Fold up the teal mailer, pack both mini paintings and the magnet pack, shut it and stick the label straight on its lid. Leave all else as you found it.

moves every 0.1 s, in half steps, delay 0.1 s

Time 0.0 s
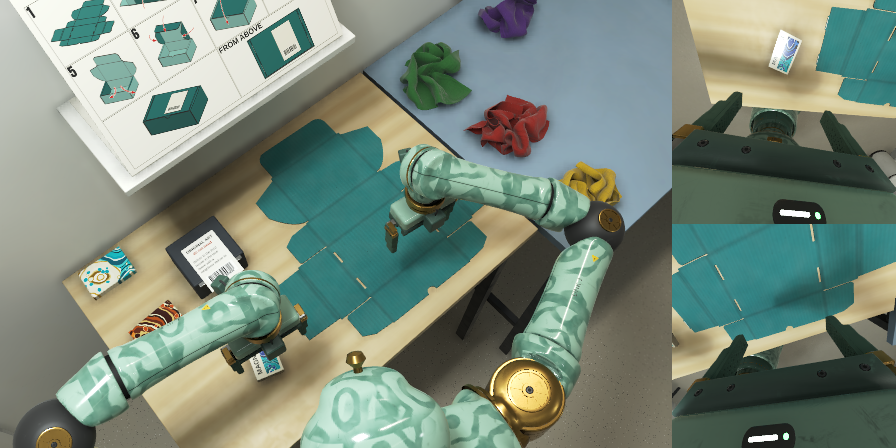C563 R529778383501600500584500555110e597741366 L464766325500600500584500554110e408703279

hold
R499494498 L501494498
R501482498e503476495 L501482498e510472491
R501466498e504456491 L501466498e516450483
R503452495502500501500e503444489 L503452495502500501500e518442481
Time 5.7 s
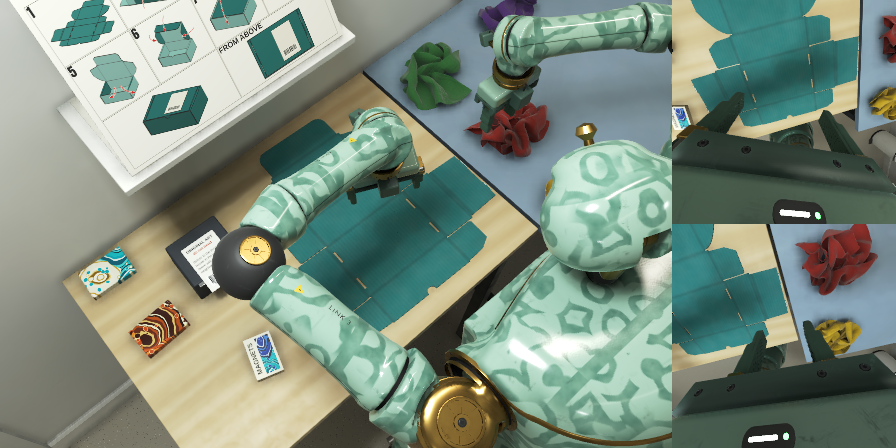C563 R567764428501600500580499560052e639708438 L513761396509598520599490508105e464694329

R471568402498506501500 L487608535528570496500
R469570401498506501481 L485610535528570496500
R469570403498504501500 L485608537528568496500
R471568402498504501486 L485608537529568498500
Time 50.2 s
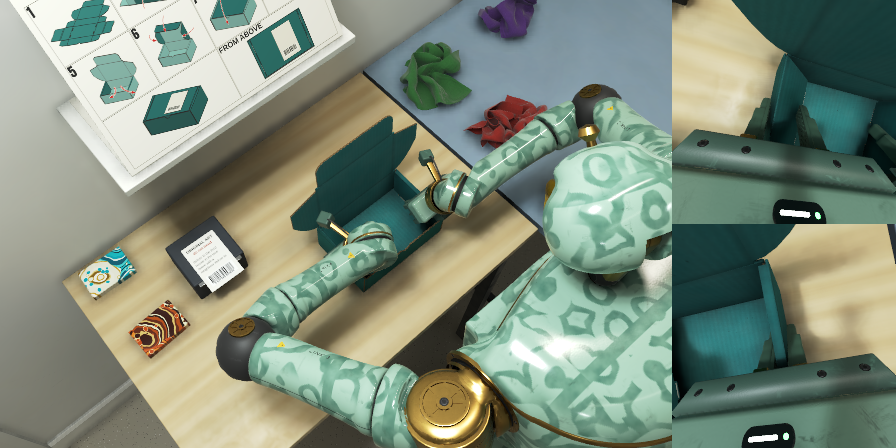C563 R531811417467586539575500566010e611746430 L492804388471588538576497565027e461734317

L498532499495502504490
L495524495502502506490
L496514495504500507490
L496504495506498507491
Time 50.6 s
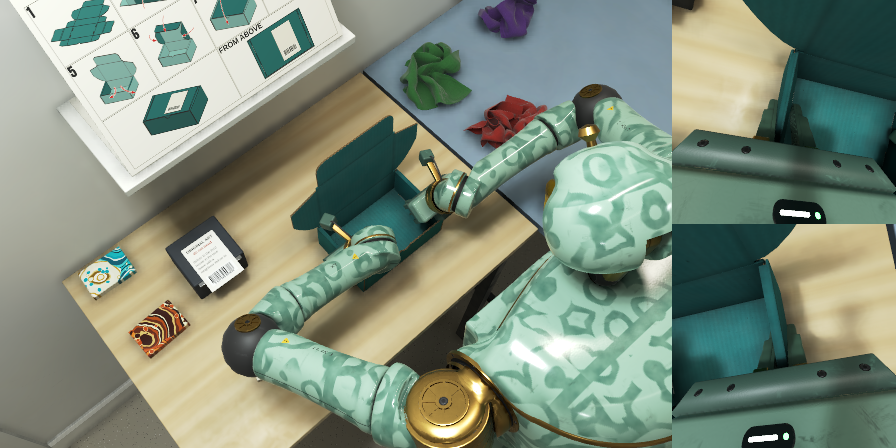C563 R531811417467586539575500566010e611746430 L491807387467586538577501564015e461735317

L497502497508498506492
L498508499
L498516499502500501500
L498528499
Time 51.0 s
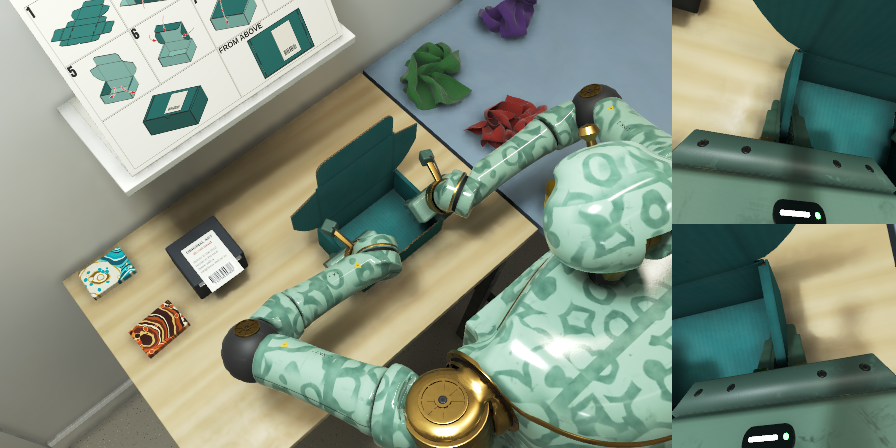C563 R531811417466586539575500566010e611746430 L490807386465584542577500564010e461736316

L498540501
L500540500
L500534500
L500534500
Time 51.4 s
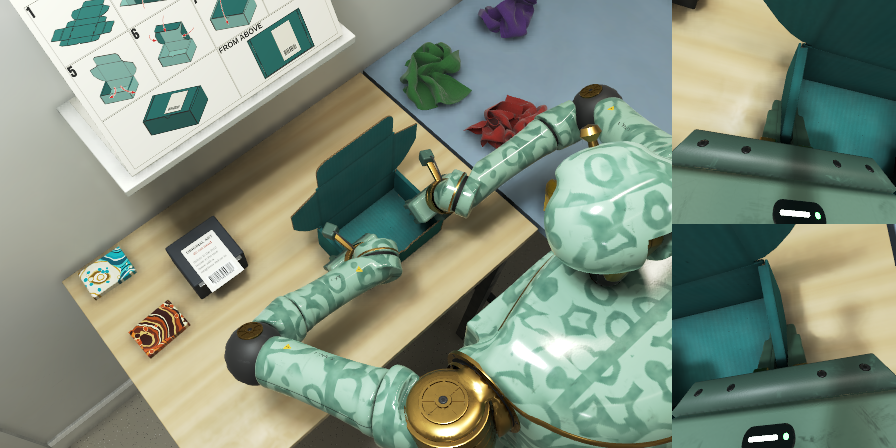C563 R531811417466586539575500566010e611746430 L490809386464584542576500564009e462738315

L500536500
hold
L498532501
hold
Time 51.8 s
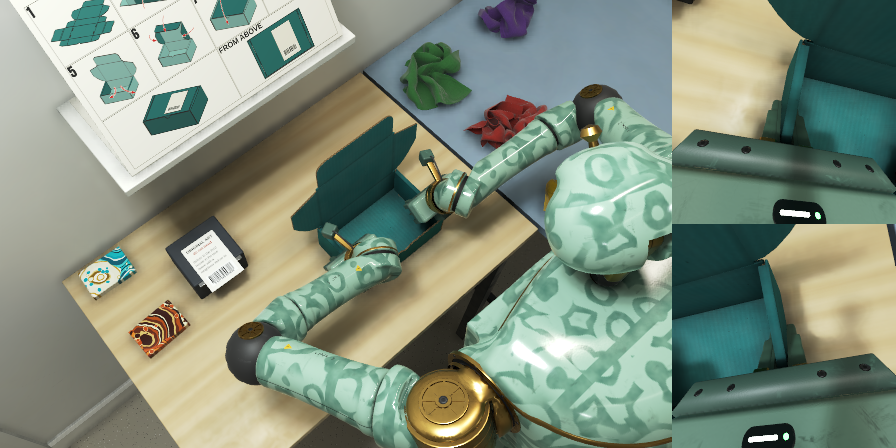C563 R531811417466586539575500566010e611746430 L490810386465584541576500564010e462739315

L498532501502500501500
hold
hold
R497498503505500505522 L499514504502500501517e504502505
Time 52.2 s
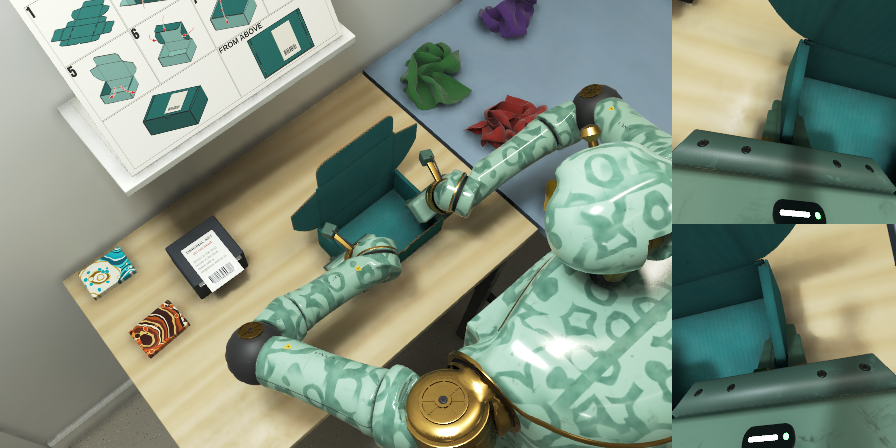C563 R531811417466586539575500566010e611746430 L490810386465585541576500564009e462739315

R497480505508502506500 L501494504502500501523
R505438495508502506500 L508462498
R520402476e509468516 L515432488
R542396455498504501500e509460518 L519408478
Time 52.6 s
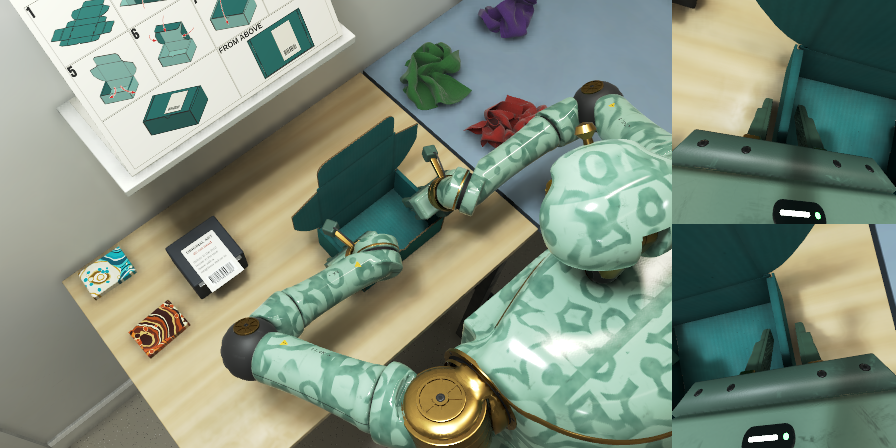C563 R532803416465584541576500565032e612745430 L492805386466585541577500564032e461737316

R556408447493508496500e507462517 L515408479
R572428437487512491500e502466514 L508442490
R579448433485514490500e497468511 L501480498
R554470454
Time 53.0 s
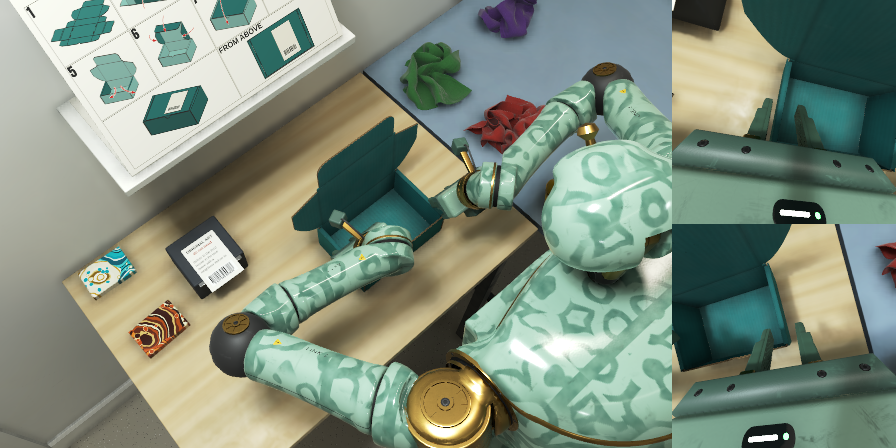C563 R547784403471588537581502559032e613735435 L494790382465584542577500564032e458729316

R522490482497504497500 L499500498
hold
hold
hold
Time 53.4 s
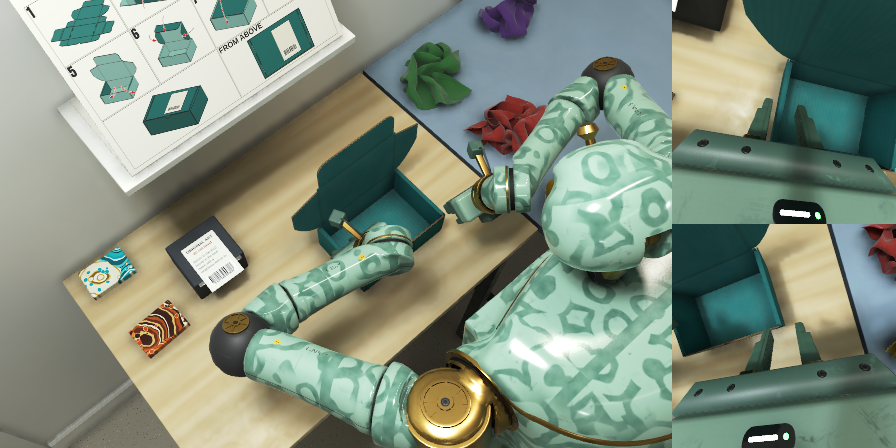C563 R550783400473589536582501558032e613734435 L494790382465584542577500564032e458729316

hold
hold
L501500498
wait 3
B501503500
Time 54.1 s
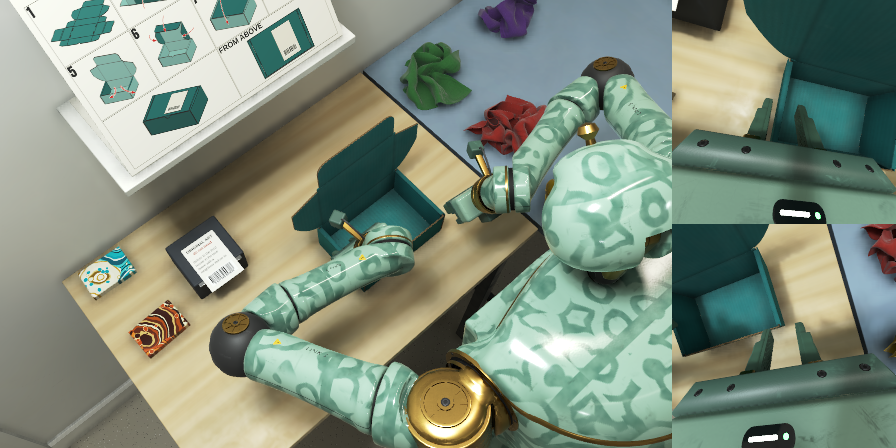C563 R550783400473589536582501558032e613734435 L495790382465584542577500564032e458729315

B504510500
B508522501
B513534501
B516544501
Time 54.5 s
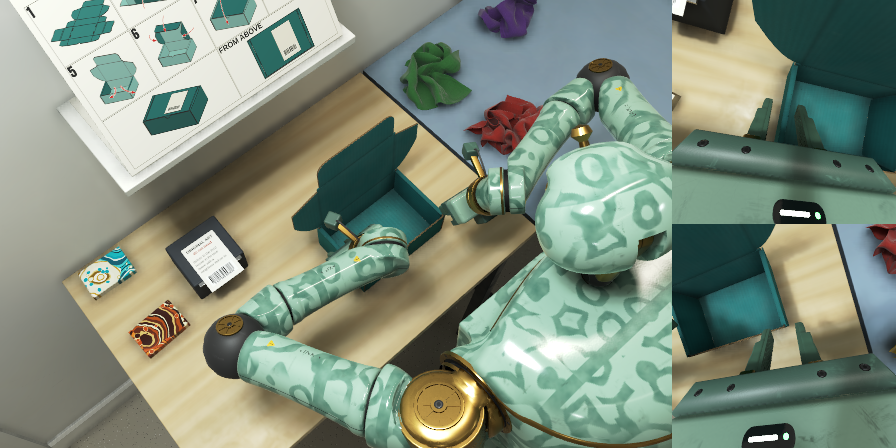C563 R544783398473589536582502558032e604734432 L489790380465584541576501564032e450729312

L498500499 B519551502
B521556502
B522559502
B523561502
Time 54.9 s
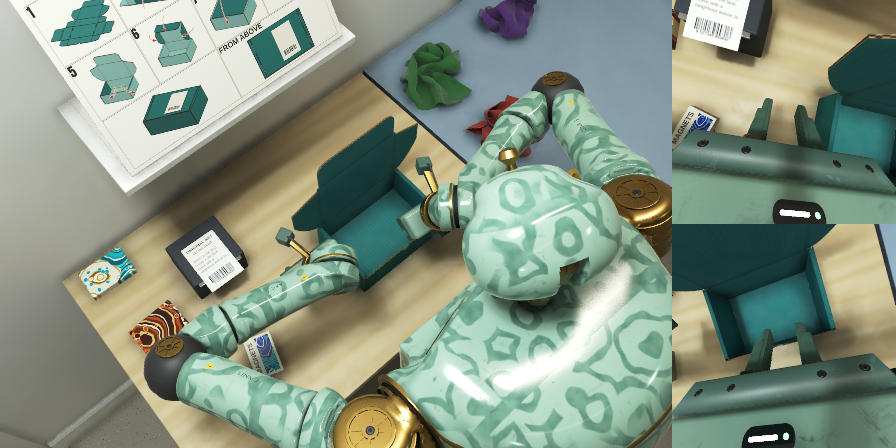C563 R520783390473589536581501558032e580734424 L465790372465584541576500565032e426729304

B522559502
B520555502
B518548502
B515540502
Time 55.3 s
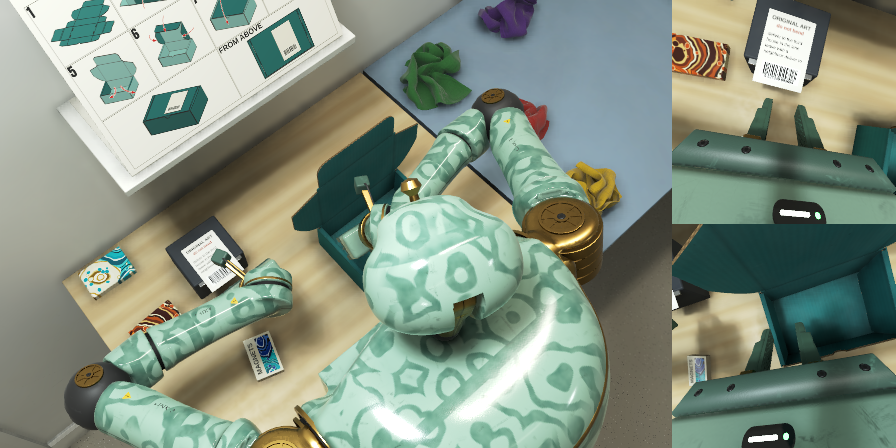C563 R494783381473589536581501559032e555734416 L440790362465584541576500565032e402729295

B511529501
B507518500
B503507500
hold
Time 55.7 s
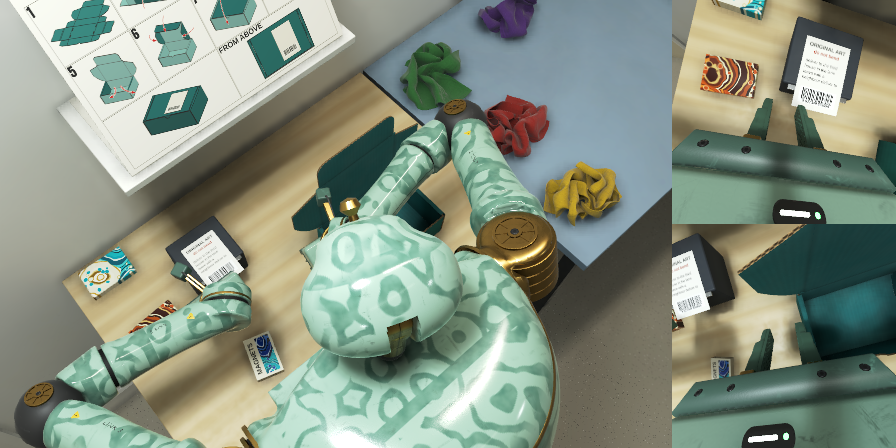C563 R483783377473589536581501559032e546734413 L428790358465584541576500565032e393729291

hold
hold
hold
R468514457493506496517 L479504498500528500515
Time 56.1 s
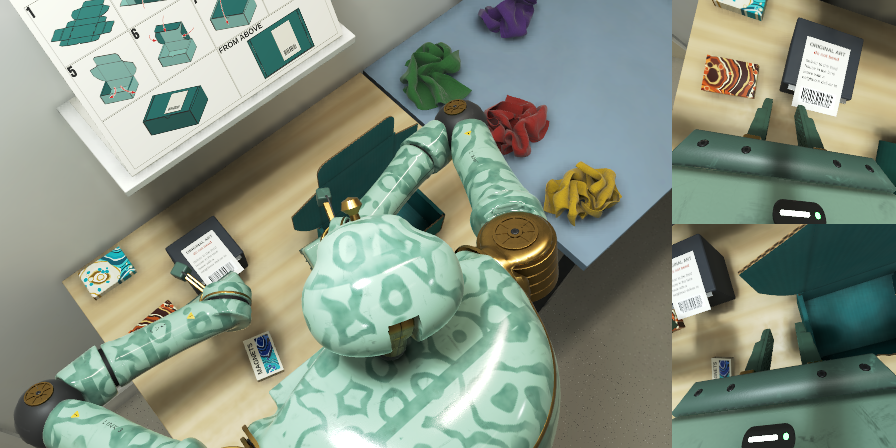C563 R483783378473589536581501559032e546734413 L429790358464584541576500565032e393729291

R436526416485512492534 L459508495502558499530
R418530396483514490500 L445510490503570497500
R420532397483514490515 L445510490502572499515e474464405
R425536400483516490500e397528427 L450508493502572499500e481456424
